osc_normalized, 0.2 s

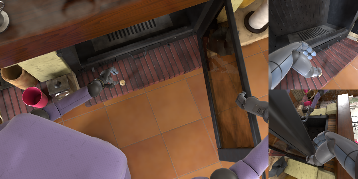R 648 -556 585, 69 10 -72, -14 99 1, 26, tips 16 17 106, 26 58 107, 7 58 107. L 624 19 210, 21 -53 -82, -87 -48 8, 41, tips 17 -12 105, 26 -69 107, 7 -69 107. Camera 299 -204 1615, 21 7 -98, 36 -93 1

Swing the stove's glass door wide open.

[0.003, -0.007, 0.002, 0.000, 0.000, 0.000, 0.19, 0.004, -0.032, 0.002, 0.000, 0.030, 0.002, 0.000, 0.030, 0.002, 0.000, 0.000, 0.000, 0.000, 0.000, 0.000, 0.01, 0.000, 0.000, 0.000, 0.000, 0.000, 0.000, 0.000, 0.000, 0.000]
